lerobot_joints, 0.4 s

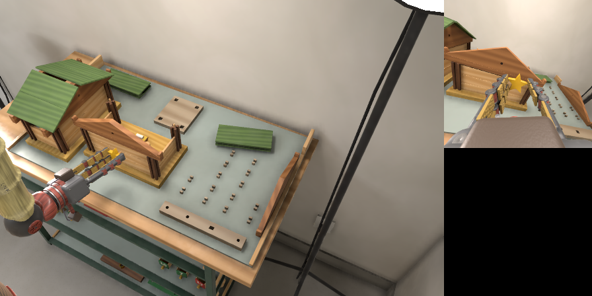R joints -11 14 72 98 1 -81 -23, 586 104 177, 96 17 -23, 25 -89 39, 46. Torso joints 377. Base. Camera 312 -569 1025, 47 43 -77, 68 -73 0
{"j1.pos": -11.1, "j2.pos": 14.3, "j3.pos": 72.3, "j4.pos": 97.6, "j5.pos": 1.2, "j6.pos": -81.1, "j7.pos": -23.3, "grip.pos": 35, "t1.pos": 377.3, "forward.pos": 0.0, "left.pos": 0.0, "turn_left.pos": 0.0}

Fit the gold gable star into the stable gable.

{"j1.pos": -14.8, "j2.pos": 20.8, "j3.pos": 78.0, "j4.pos": 88.7, "j5.pos": -1.0, "j6.pos": -96.3, "j7.pos": -18.2, "grip.pos": 28, "t1.pos": 377.4, "forward.pos": 0.0, "left.pos": 0.1, "turn_left.pos": 0.0}
